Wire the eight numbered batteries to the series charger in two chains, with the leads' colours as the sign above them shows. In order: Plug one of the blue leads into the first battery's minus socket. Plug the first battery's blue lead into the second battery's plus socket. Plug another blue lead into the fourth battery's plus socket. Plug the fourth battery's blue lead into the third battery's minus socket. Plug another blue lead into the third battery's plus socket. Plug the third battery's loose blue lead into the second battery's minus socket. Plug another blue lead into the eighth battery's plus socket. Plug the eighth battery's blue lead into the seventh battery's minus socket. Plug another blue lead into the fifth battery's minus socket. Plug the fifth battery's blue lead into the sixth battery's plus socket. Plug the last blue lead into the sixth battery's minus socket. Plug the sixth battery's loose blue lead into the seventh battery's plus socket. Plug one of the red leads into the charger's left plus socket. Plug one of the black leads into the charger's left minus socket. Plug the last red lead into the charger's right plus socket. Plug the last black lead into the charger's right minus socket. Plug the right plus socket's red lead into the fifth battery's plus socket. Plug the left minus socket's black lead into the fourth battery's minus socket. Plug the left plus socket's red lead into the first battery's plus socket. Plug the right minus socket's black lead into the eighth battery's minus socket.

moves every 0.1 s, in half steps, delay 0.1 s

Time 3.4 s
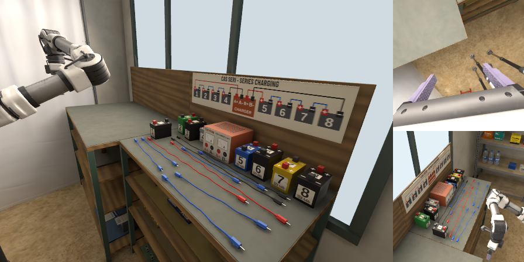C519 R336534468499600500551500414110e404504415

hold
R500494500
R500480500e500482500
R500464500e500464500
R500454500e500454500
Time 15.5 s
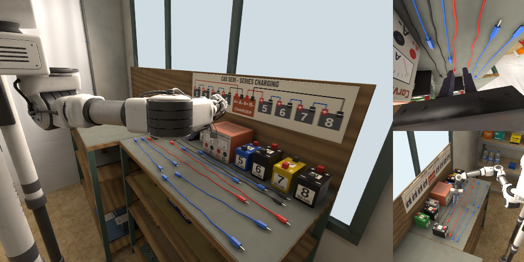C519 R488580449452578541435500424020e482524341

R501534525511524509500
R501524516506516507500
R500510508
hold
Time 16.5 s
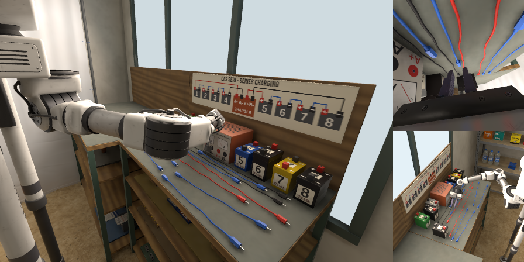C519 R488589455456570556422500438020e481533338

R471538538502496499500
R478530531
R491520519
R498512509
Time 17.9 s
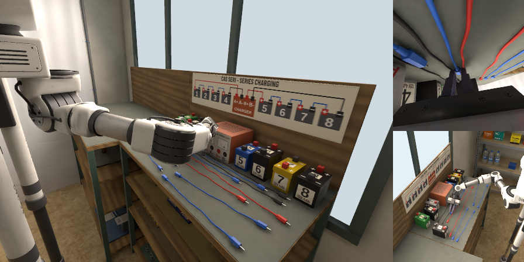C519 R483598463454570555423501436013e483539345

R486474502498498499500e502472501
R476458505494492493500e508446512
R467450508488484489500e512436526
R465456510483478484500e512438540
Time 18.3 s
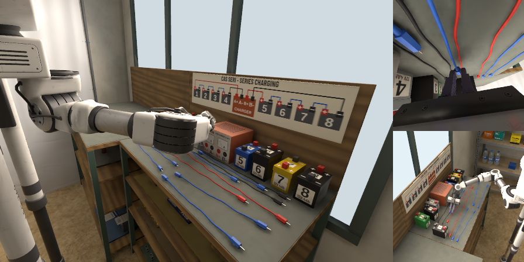C519 R479592463455573552426501433013e484534346

R468462513482474480500e511434553
R469474515481472478500e508436564
R472472517481470478500e504436565
R472470519483470476500
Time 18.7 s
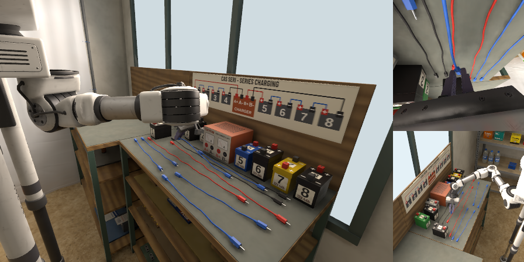C519 R473585466458584533440501420013e486520356

R473472520484472475500
R471476523486472475500
R474476524488472474500
R476476526488470472500
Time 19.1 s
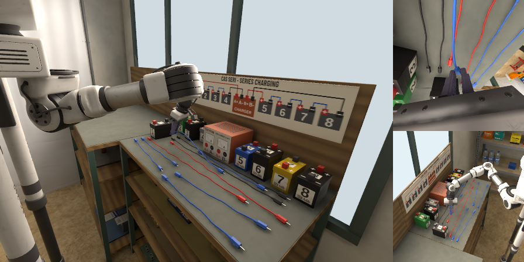C519 R467579471468594516458501409013e486509370

R477476528490470472500e486466567
R477478530492472471500e489482562
R478478531494472473500e492498557
R480478531496472472500e492502557
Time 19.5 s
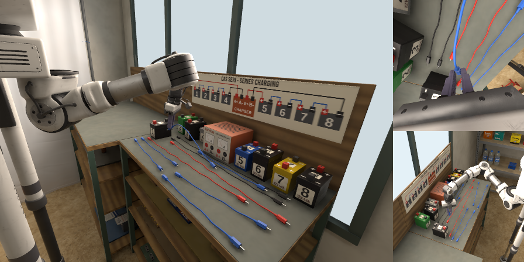C519 R462574477486599504477501403013e483502383

R480480533495472470500e491504555
R481480535497472470500e489504555
R483482536500472471500e486498552
R483482536502470470500e487502548
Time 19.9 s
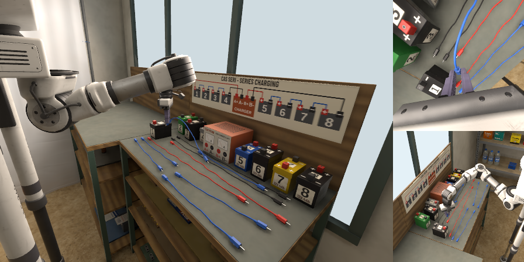C519 R458570483506600501498501400013e481503395

R483482536502470470500e486502546
R486484537504472470500
R487484541504472472500e484496538
R487486541506472471500e487506535
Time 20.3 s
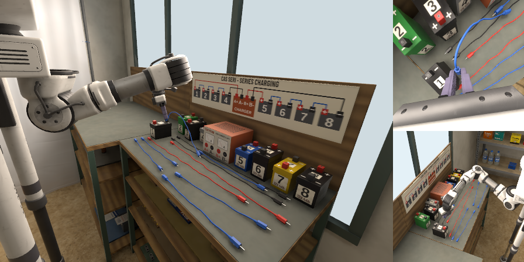C519 R455566491527596506519501402013e478502404

R487488541509472472500e488504531
R490488543511472472500
R491488542511470474500
R492492544513470473500e495512518
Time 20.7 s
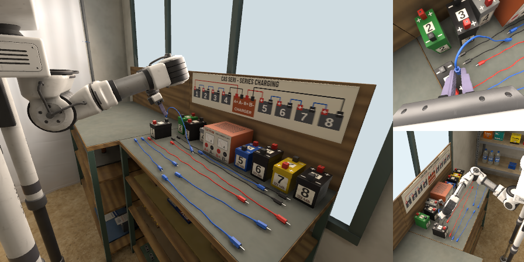C519 R453564500543588519539501408013e475502411

R494494543516470475500e500522515
R496500543516472475500
R499506540514474477500
R500508529512480484500
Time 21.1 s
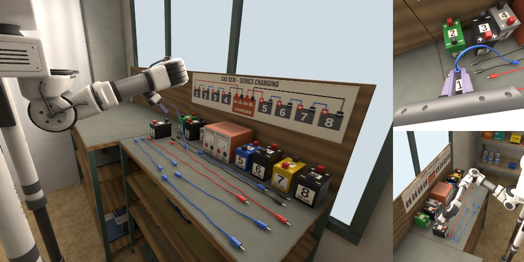C519 R452563509552577537557501418013e474504414

R503508518507486490500
R502504508505494494500
hold
hold
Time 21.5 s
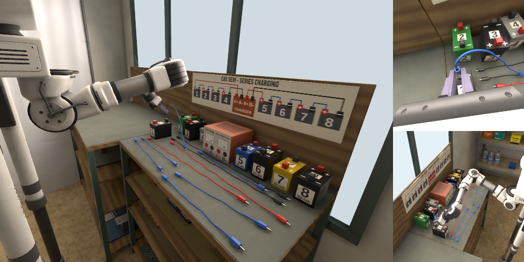C519 R452564512554571545564501423013e475505415

hold
hold
R500504500498500501500
R499510498496500501500
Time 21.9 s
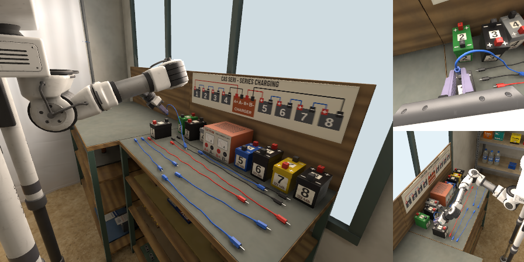C519 R452564512554571545564501423013e474505415

R499514498
R500516500
R500518500
R500518500
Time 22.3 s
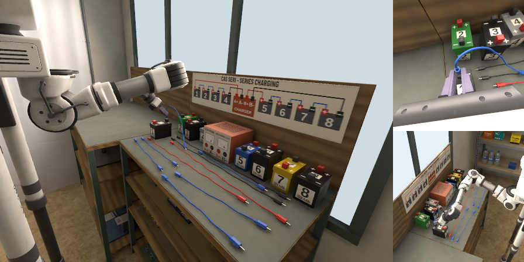C519 R452567512553572544564500423013e475506415

hold
hold
R500506500
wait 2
R500514500
R502520501e499502502
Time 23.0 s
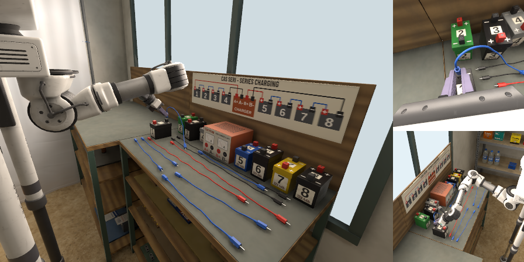C519 R452568512554572544564500423013e475508416

R503526503
R503528503
R503528503
R502526501
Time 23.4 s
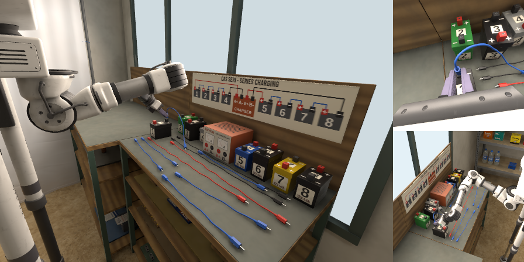C519 R452570512555570545564500423013e474508416

R502516499
R499508498
R499504498
hold
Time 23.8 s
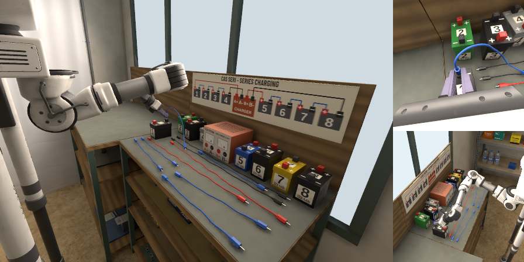C519 R452570512554571545564500423013e475508416

hold
R502508499
R502512501500500500500
R503520503
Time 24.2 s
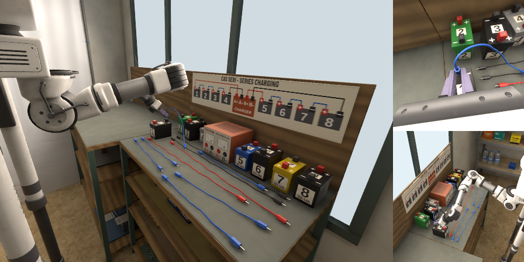C519 R452570512554571545564500423013e475508416

R505528503498498501500
R505530503499488502500e507508490
R505530503497478503500e514504475
R505528503495474506500
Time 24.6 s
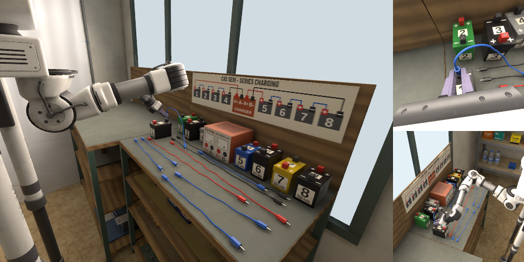C519 R452570512553569549568501427013e475508415

R503526503495476506500
R503526503495498504500
R505524503495520504500
R505524503495534504500e477508548
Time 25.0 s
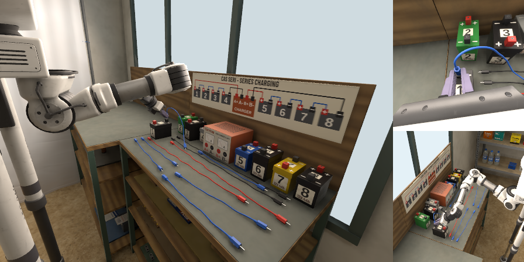C519 R452571512549569553573500432013e478509411

R505526503495538506500e475512551
R505524503495540506500e477516548
R505524503495534506500e479516542
R505524503497512505500e494512514
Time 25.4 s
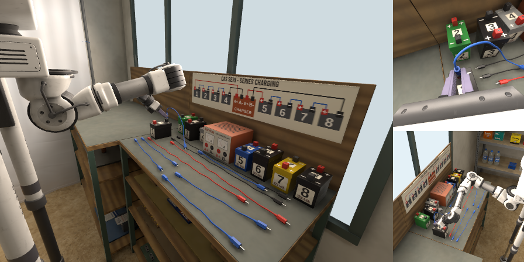C519 R452571512561570538553500415013e473509420

R505524503497488505500e512506484
R505516503499474504500e522502467
R505514503499472502500
R502504501
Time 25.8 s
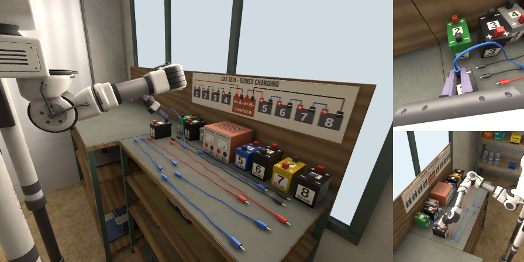C519 R452572512557571543560501420012e473509419

R502494499496492501500
R500492500
hold
hold
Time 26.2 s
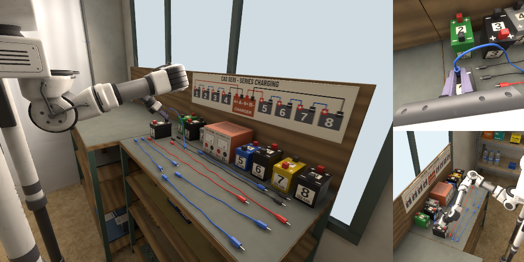C519 R452572512553572545564500423012e475509416

R500492500502500499513
hold
hold
hold
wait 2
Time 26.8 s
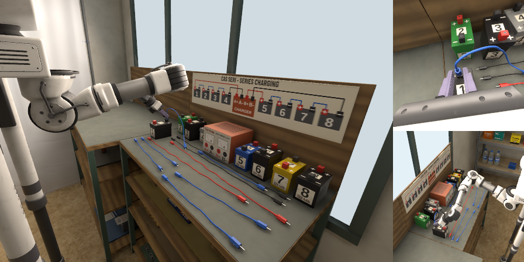C519 R452570512553571545564500423025e475508416

R498500499
R492492494
R485478484498498501500
R480466473497496503500e501472481
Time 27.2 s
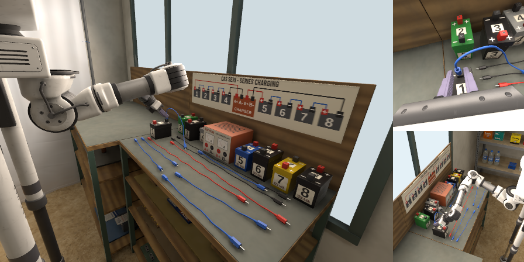C519 R451570512554571545564500423025e475508416

R481458464494490508500
R489456455489482512500
R501458448486478515500
R513464444484476515500
